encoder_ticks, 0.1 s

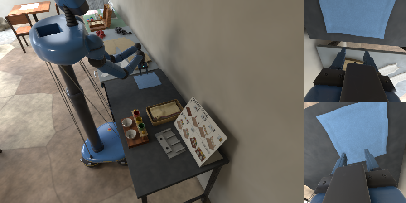R joints -32 36 64 -3 -96 -40, 579 80 932, 9 0 -100, 94 -32 9, 56. L joints 4 31 72 2 -99 -112, 635 242 931, 8 -3 -100, -94 32 -8, 56. Torso joints 742. Base. Camera -158 -1344 2015, 37 63 -68, 85 -53 -3
1686,2458,2778,2014,957,1595,56,2089,2406,2867,2072,920,773,56,742,0,0,2048

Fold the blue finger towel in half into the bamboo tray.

1727,2460,2745,2029,970,1528,56,2051,2419,2817,2058,943,836,56,742,0,0,2048
